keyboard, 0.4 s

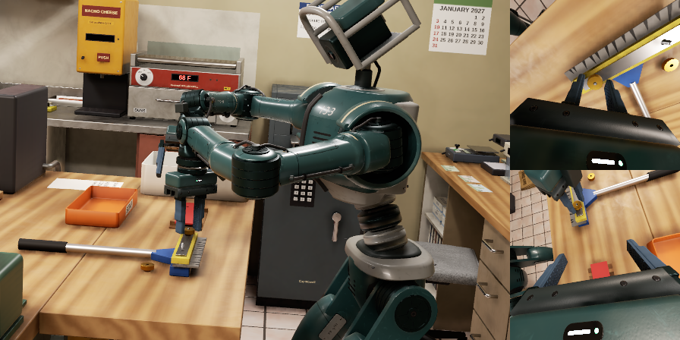R -141 377 1933, -3 75 -66, -100 0 5, 110. L -111 457 1745, 0 100 0, -72 0 -70, 37. Base. Camera 518, 1 18 98, 100 -7 0

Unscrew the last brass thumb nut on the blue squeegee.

L> f4
